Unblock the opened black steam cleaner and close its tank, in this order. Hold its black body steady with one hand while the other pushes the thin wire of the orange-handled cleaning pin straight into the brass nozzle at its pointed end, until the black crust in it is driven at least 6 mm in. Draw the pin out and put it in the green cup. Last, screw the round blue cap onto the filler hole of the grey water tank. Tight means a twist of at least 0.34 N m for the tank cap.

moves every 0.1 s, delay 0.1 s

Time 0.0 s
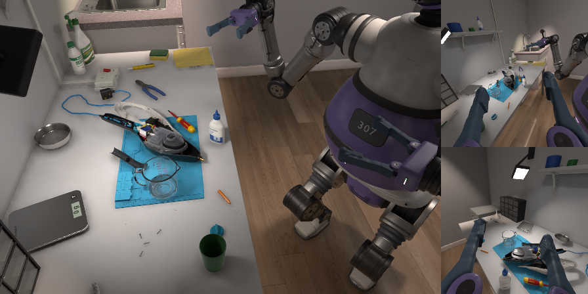C543 R500605487441507419422521559100e558677531 L566604370433507574573489567100e648664344

hold
Le509495492
Le522487480
Le529480474
Le530476474
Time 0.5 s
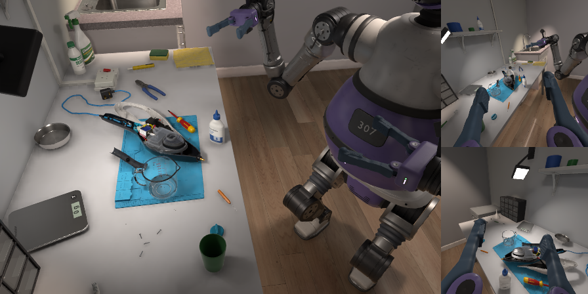C543 R500605487441507419422521559100e558677531 L566604370433507574573489567100e656659337

Le528473476
Le526472478
Le523471481
Le520471484
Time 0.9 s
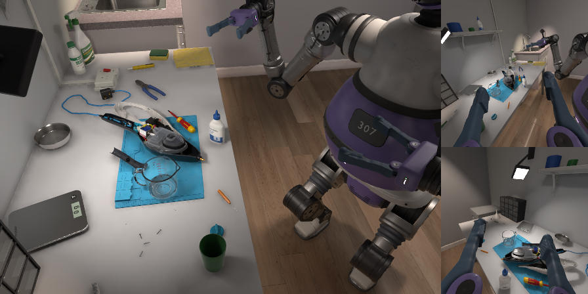C543 R500605487441507419422521559100e558677531 L566604370433507574573489567100e665650329

Le518471486
Le515472488
Le515471489
Le512472491
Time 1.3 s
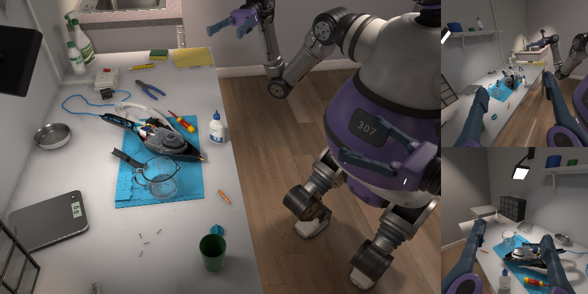C543 R500605487441507419422521559100e558677531 L566604370433507574573489567100e673637323

Le510474493
Le508475494
Le507476495
Le506476496
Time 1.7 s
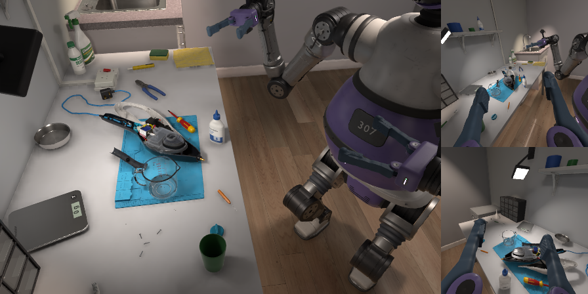C543 R500605487441507419422521559100e558677531 L566604370433507574573489567100e678625319

Le505477497
Le503480498
Le504478498
R500500499500500500460 L500500500500500500460e502480499
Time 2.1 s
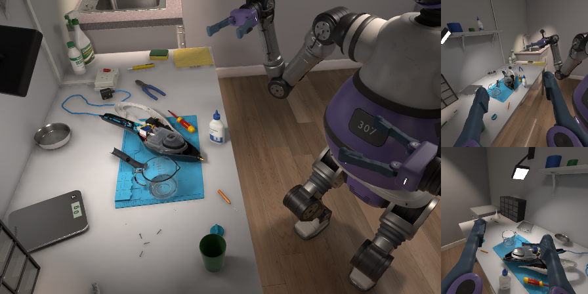C543 R500605487441507419422521559100e559677530 L566604370433507574573489567100e681613318

R500503496501498500460e500500500 L499502501500499500460e501488499
R501507491503496501460 L497506502500499499460
R501514482505493501500 L494512504500497498500
R501521472508490501460 L491518506500495497460
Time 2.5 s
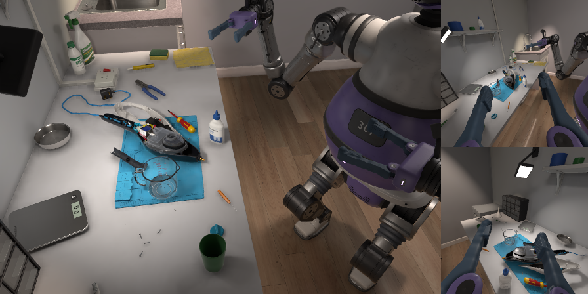C543 R500607484445509417419518556068e559678530 L565605370432507573572488568074e681610317

R502526465510488502472 L488525508500493497468
R502529463511486502500 L485530509500492496500
R502530462511485502500 L484533510500491495500
R503530462511485502500 L483534510500491496500
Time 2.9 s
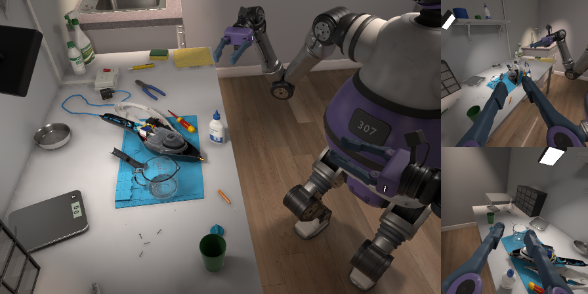C543 R501619469461521410409508541031e560678530 L559617374425511565564484576028e678612317

R503530462512485502500 L483534510500491496500
R502530462512486502500 L483534510499491495500
R502529463511486502500e481494496 L483533510499491495500
R502529463511485503500e479493493 L484533510500490495500
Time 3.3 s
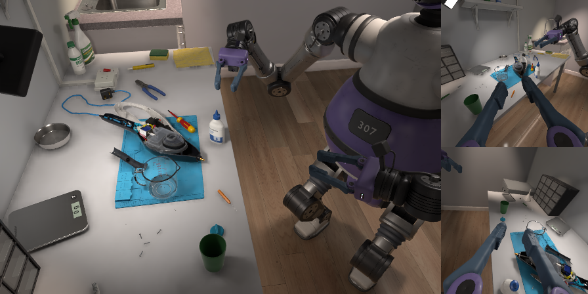C543 R502633451481536409402500521032e555676531 L551632379418517554551481584028e671613316

R502530462512485503500e476491492 L484534510500490495500
R502530463512485502500e474490489 L484534510500491496500
R502529464511486502500e474491485 L484534509500491495500e469505505
R502529463511486502500e475491480 L484534509500491495500e467506506
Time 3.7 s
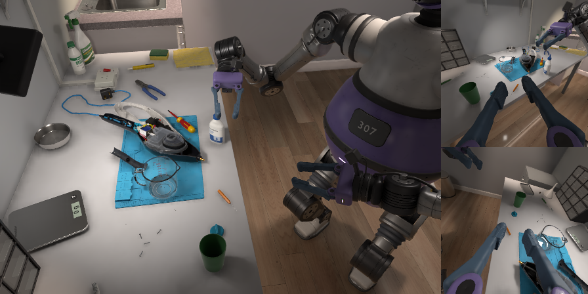C543 R504647433502552415400494494032e542671525 L543649384412523541536477590028e654612317

R502529463511486502500e475491475 L484534510499491495500e466508508
R501529464511486502500e477491471 L484533510500491495500e467511510
R501529464511486502500e479491466 L484533510500490495500e468513512
R502529463511485503500e481491463 L484534510500490496500e468515514
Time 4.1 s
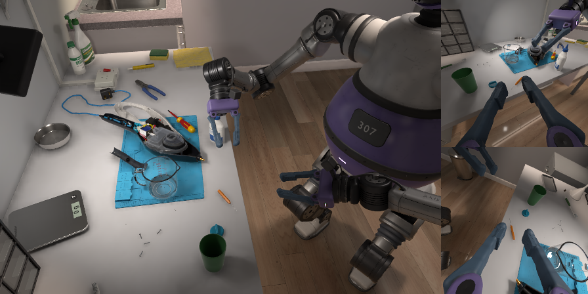C543 R504659418516565425404494474032e535669516 L536662387409529530523475594028e643616320

R501529464511485503500e483490461 L484534510500491496500e470517516
R501529467511486502500e486489461 L485533510500491495500e473518517
R501531474511487502500e490490467 L487528509500492496500e477516516
R501532482510488503500e493492474 L489523507500494497500e482513514
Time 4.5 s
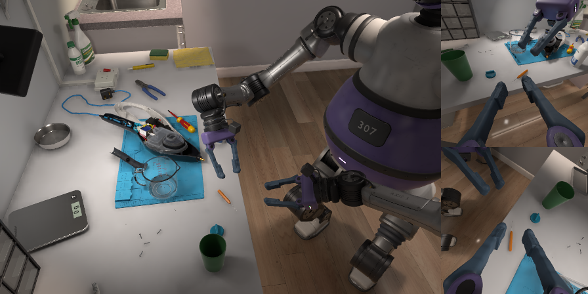C543 R506672403529577443412497452032e527664499 L529677392408535517508474596028e630623327

R500526491507491502500e496495483 L492516505500496498500e488509510
R500517498504494501500 L495510503500497498500e492506507
R500509501502497501500 L498504501
hold
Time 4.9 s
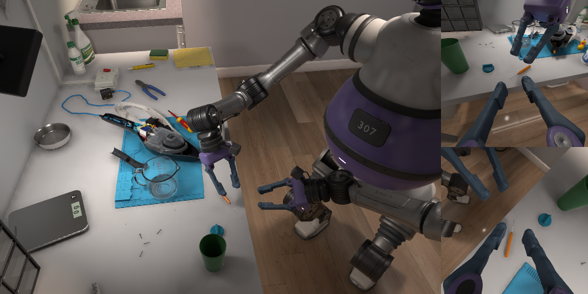C543 R506683400533583454419500441032e525662491 L526684394408538512501474597028e624628332

L500500500
hold
R499500500500500500488
R499504500501500501500
R499510500503500502500
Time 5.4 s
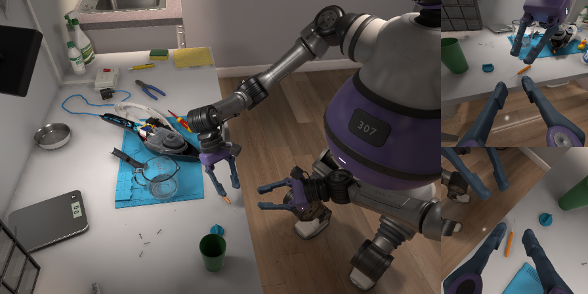C543 R505683400533583455419500441027e525662491 L526684394408538512501474597028e624628332

R499519501505501503500
R499526501505501503500
R499523501504500502500
R499516501
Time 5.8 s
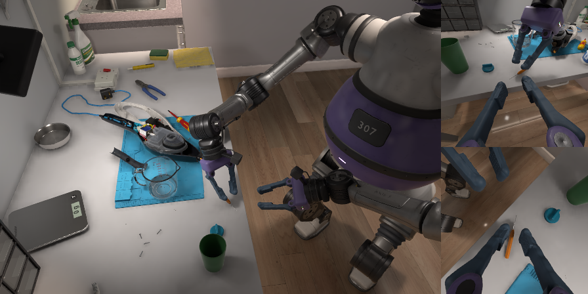C543 R505691400529587460419500441020e526662491 L526684394408538512501474597028e624628332

R500510500
R500508500
R500506500
R500506500
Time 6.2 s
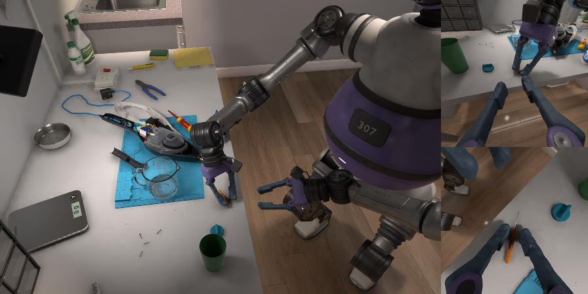C543 R505696400529587461419500441019e527663491 L526684394408538512501474597028e624628332

hold
hold
R501506500500500500490
hold
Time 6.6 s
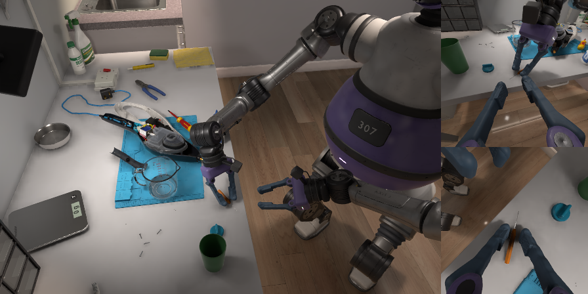C543 R505696400529587461419500441019e527663491 L526684394408538512501474597028e624628332

hold
R501504500501500500497
R501498500
R500491500500501500500e501501499
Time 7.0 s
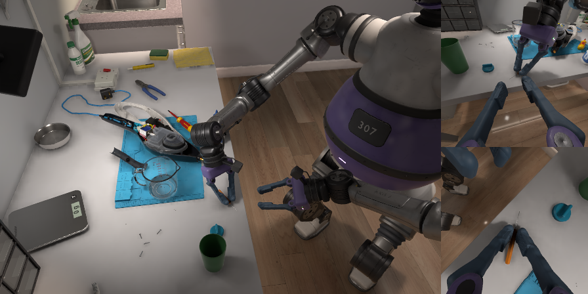C543 R505695400528588461419500441003e526663491 L526684394408538512501474597028e624628332

R500489499499506498500
R501486498498512497506 L500499500
R500487499498515496500
R499492499498513496500 L500499501
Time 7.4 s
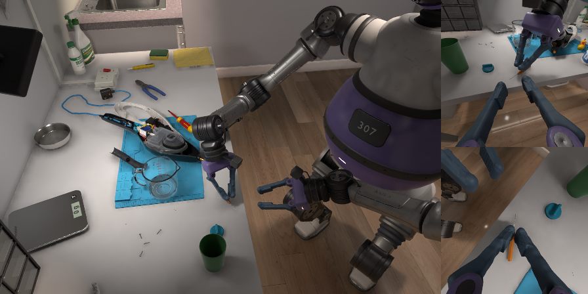C543 R505691400526586456413502452002e527664492 L526684394408538512501474597028e624628332

R499497500499507498500
L500500500
hold
R500500500500500500511 L500500500
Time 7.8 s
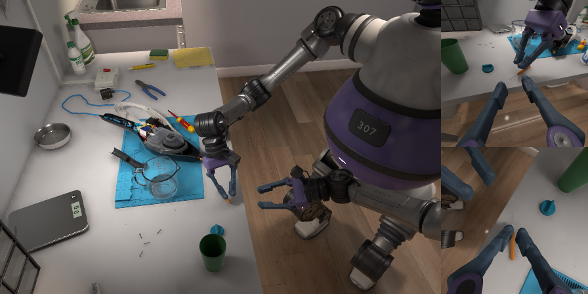C543 R505689400524585453408504460007e528665494 L526683394408538512501474597028e624628332

R500501500500499500500
R500502500499497500500
R500504501498494500500
R500506501498491501500
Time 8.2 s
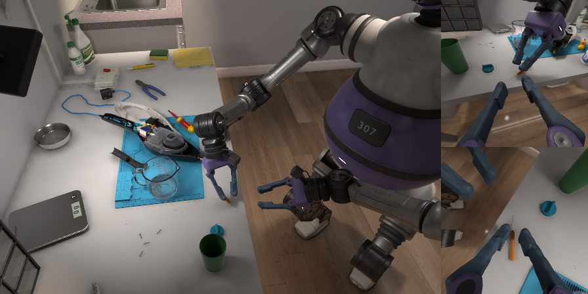C543 R505690400526584453410503457018e528665493 L526683394408538512501474597028e624628332

R499507501498490501500
R500507501498490501500
R500508501498493501500
R500509501499497500500
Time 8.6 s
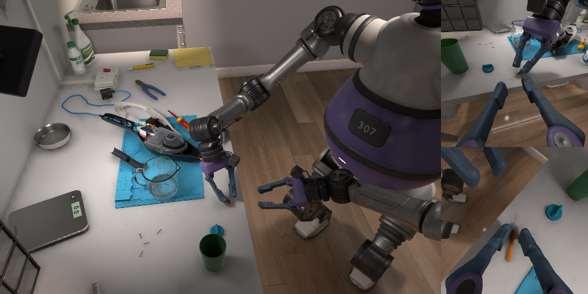C543 R505693400531583454417500444018e528664493 L526683394408538512501474597028e624628332

R500508501500499500500
R500507500
hold
R500502500500500500491
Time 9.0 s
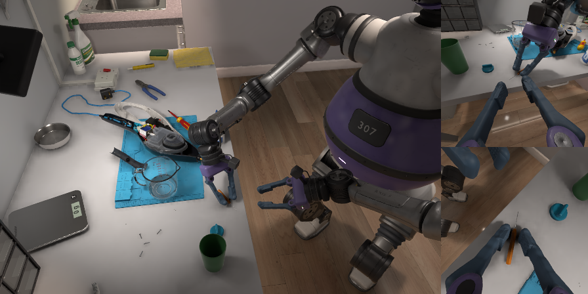C543 R505696400532583454418500443018e528665493 L526683394408538512501474597028e624628332

hold
hold
hold
hold
R500502500
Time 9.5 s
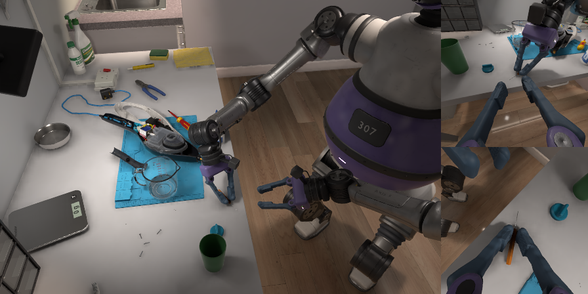C543 R505696401532583454418500443008e528665493 L526683394408538512501474597028e624628332

R500503500
R500504500
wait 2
R500501500
R500498500
R500492500
R500487499500501499500
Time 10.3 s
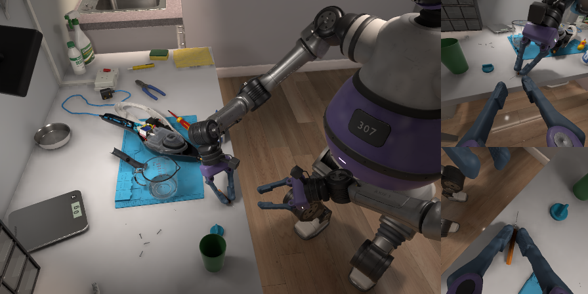C543 R505696401532583454418500443008e528665493 L526683394408538512501474597028e624628332

R500487499499505498500
R500488499498510497500
R500490499498514496500e508508506
R500492498498517496500
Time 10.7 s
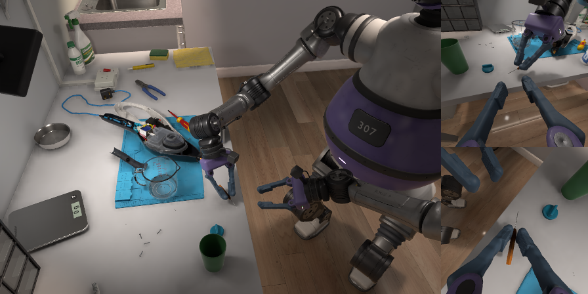C543 R505690400530581450412502452008e528665495 L526683394408538512501474597028e624628332

R500494498498517496500
R499495499497517496500 L500499501
R499495499497518495500
R499495499498518495500 L500499501
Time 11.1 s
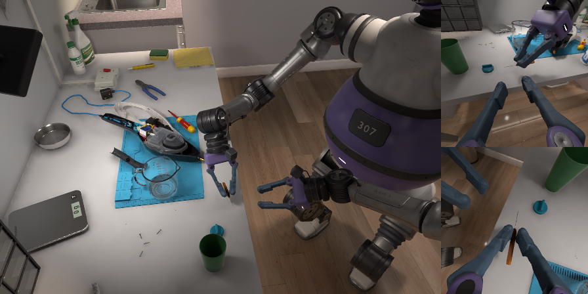C543 R505687400520577440403507477008e532669498 L526683394408538512501474597028e624628332

R500495498498517495500
R500496498497517496500e514510502 L500499500
R499496499497517496500e515511501 L501498501
R499496499497517496500 L501498501
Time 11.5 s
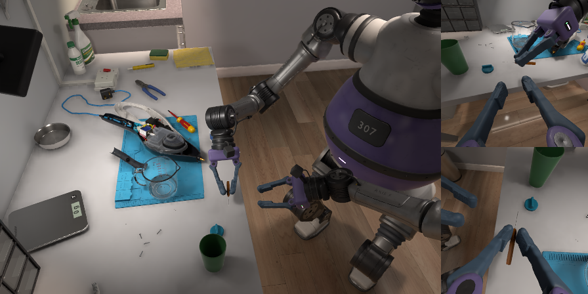C543 R504685399507574433401515506008e539674500 L526683394408538512501474597028e624627332

R499496499498517496500 L500498501
R499496499498517495500 L500497502
R500496499497517495500 L501497502
R500496499497518496500 L501497502
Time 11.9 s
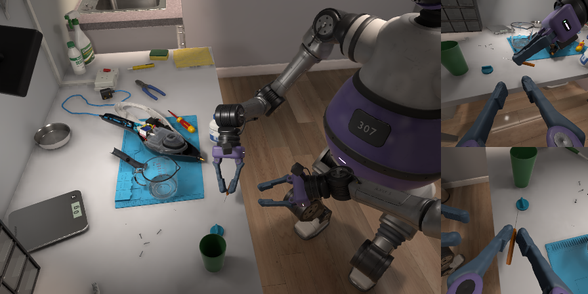C543 R504683399496571430407522528008e542676500 L527681395408538512501474597028e623627332

R499496499498518496500 L501496502
R499496499498517495500e516508491 L501496502
R499496500498517495500e518508490 L500496502
R500496500498517496500 L500496502
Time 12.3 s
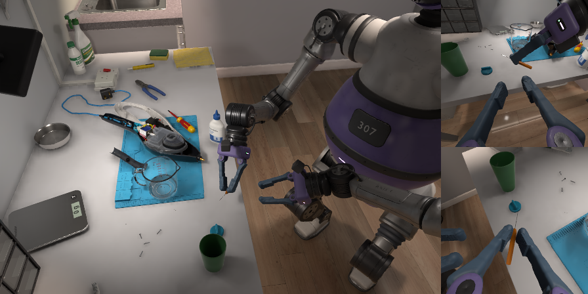C543 R504681398482570431419530551008e549680498 L527680396408538512501474596028e623626332

R499496500498518496500 L501496503
R499497500498518496500 L501497502
R499496499497517496500e506503494 L500497501
R500495499497517496500e478492513 L500497501
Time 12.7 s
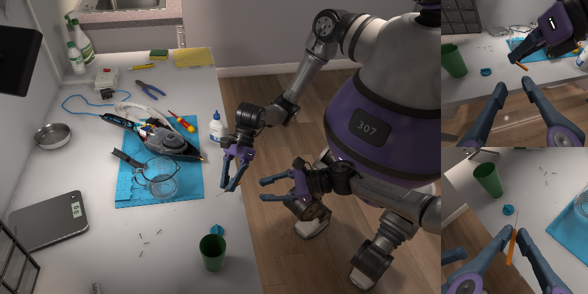C543 R503680398468569435438536570008e556683493 L527678397408538512501474597028e622625332

R500495499498517496500e449477529 L500497502
R499496500497517495500e438465528 L500498502
R499497501497517494500e442459519 L501499501
R500497501498517494500e452459508
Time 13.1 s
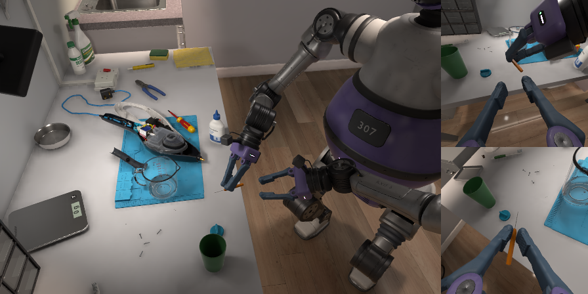C543 R503678398456569443461543581008e539674502 L527677397408538512501474597028e622624332

R499497501498518495500e463464499 L500499500
R499497501497518495500e473472493 L500499501
R499497501497516495500e482480490
R500497501498514496500e488486488
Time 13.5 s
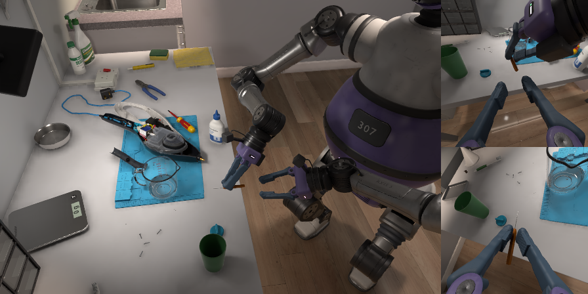C543 R503676398447570453487548587008e522659502 L527677398408538512501474597028e622624332

R500497500499511497500 L500499500
R500498500499507498500e498496493
hold
hold
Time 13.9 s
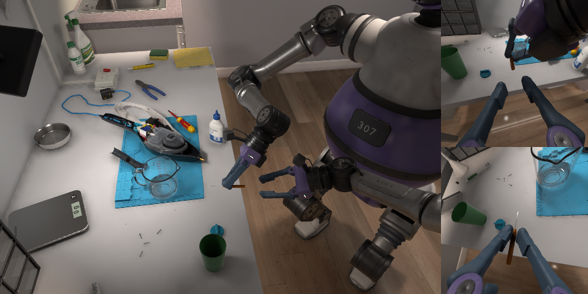C543 R503675399443572459501550587008e519654498 L527676398408538512501474597028e622624332

R500501500500500499500
hold
hold
L494500501
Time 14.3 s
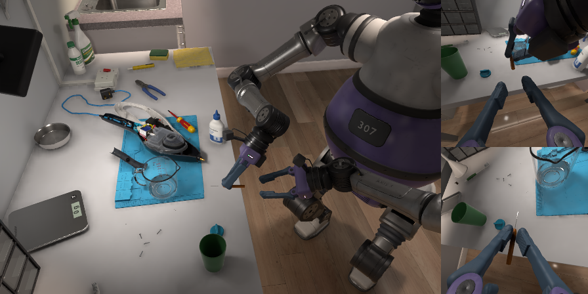C543 R503675399444572460502550587008e519654498 L527677398408538512501474597028e622624332

L486500501500499501500
L476500501500498501500
L471501502500498501500
L475500502
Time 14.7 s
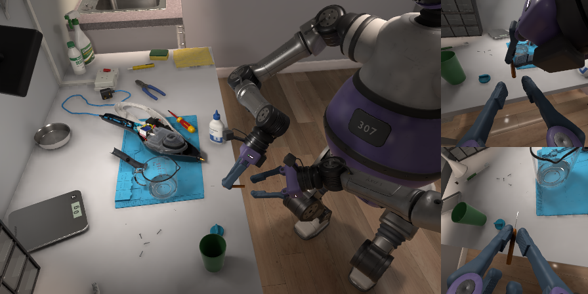C543 R503675399444572460502550587008e519655498 L519677398408537510500474597028e618624335

L484499500
L493499500
L498500500
hold
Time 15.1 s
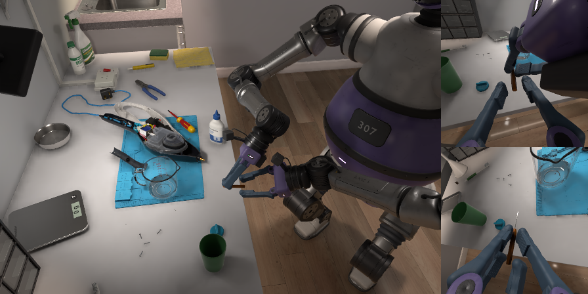C543 R503675399444572459502550587008e519655498 L513677399407536509500474597028e614625339

L500500499500500500472
hold
hold
hold
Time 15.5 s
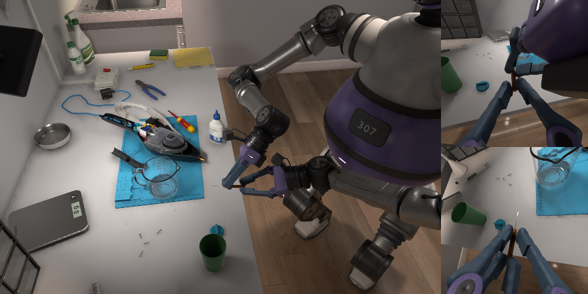C543 R503675399444572459502550587008e519655498 L513677398407536509500474597008e614625339

hold
hold
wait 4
R500500500500500500522
hold
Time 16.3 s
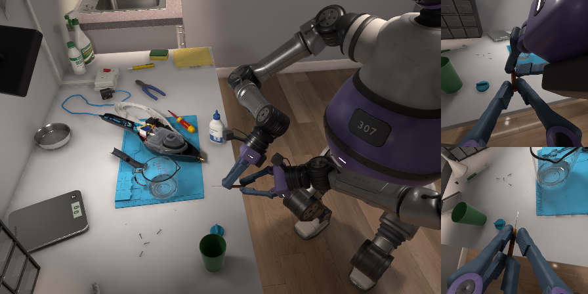C543 R503675399444572459502550587008e519655498 L513677398407536509499474597007e614625339

hold
hold
R500497502
R501492505
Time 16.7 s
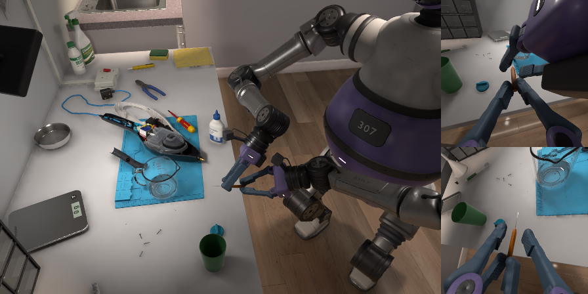C543 R503675399444572459502550587030e519655498 L513677398407536509500474597007e614625339

R498490512501502497490
R491494522503506492500
R486499528503510489500
R485503530504511487500
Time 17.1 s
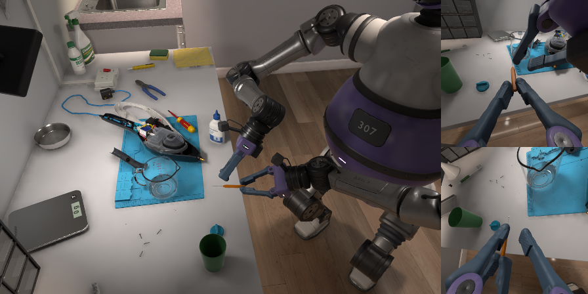C543 R500672406447577465511547587020e517653500 L513677398407536509500474597007e614625339

R484505530504512486500 L501501502499501500500
R484506530504512486500 L501502505498503500500
R484506531504512487500 L501504510497506501500
R484505531505512487500 L501506516495510501500
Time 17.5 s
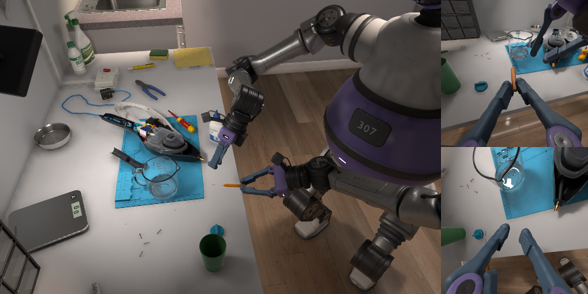C543 R493674419460589478535537586020e517651507 L514677400408536512503476597007e614624339

R485505530505511486500 L502508521493513501500
R484505530504511486500 L503509524493514502500
R484505530504512486500 L504509526492515502500
R485504530504512487500e496491510 L503509525492515501500
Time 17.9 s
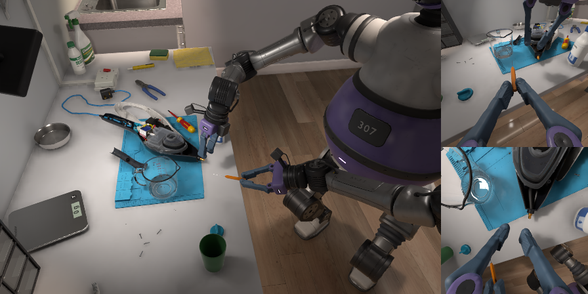C543 R486677433477597490557522580020e516649512 L515681409410536526522486597007e612625341

R485504528504511487500e493484512 L503509524492515501500
R486504527504510488500e493483511 L503508522493514501500
R489503522503508490500e495486508 L502506518495511501500
R492502515502506493500e496490505 L502504512496507501500
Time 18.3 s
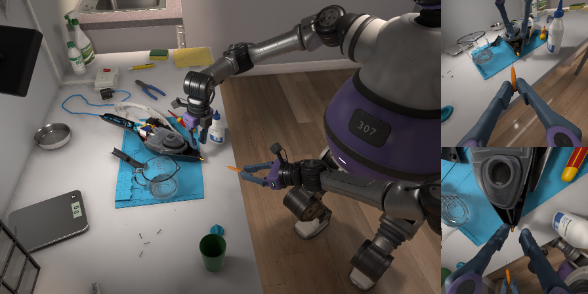C543 R480679445495600498571505570020e514643517 L516685420417539540543498590007e608625344

R496501507501503497500e497493503 L501503506498504500500
R499500503501501499500 L500501502
hold
hold
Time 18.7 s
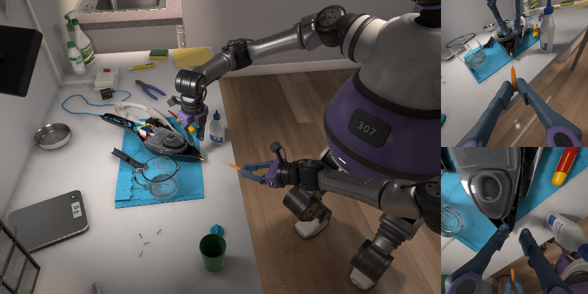C543 R478679448500600500575500567020e513640519 L516686422419539544548500588007e607625346

hold
R500506500
R500512500
R500518500 L500500500
R500522501
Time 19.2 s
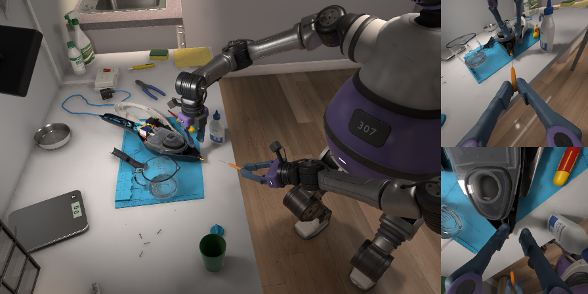C543 R478681448500600500574500567020e513641519 L516686422419539544548500588007e607624346

R500520501 L497503502
R500514500 L494507504500500501500
R500507500 L489512507500499501500
R500502500500500501480 L484515510
